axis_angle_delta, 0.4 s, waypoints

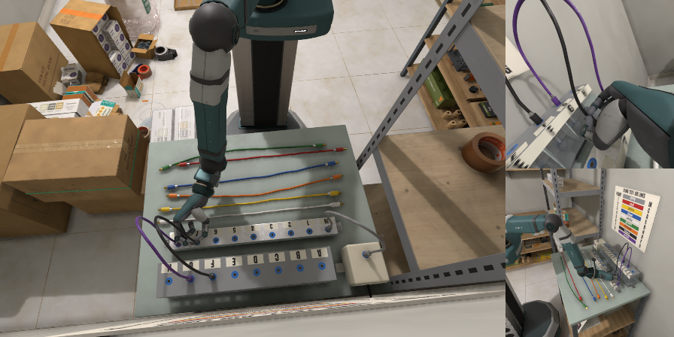R 745 -188 71, 90 33 -29, 34 -94 0, 0, tips 17 37 106, 19 54 108, 6 45 62. Base. Camera 884 -10 827, -44 -3 -90, -1 100 -3

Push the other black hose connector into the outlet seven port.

position: -0.2 -0.2 -0.3; rotation: -0.26 0.97 0.02 0.1; thumb: 0.1 0.6 -0.3; index: 0.1 -0.6 -0.4; middle: 0.0 0.0 0.0
base: 0.0 0.0 0.0
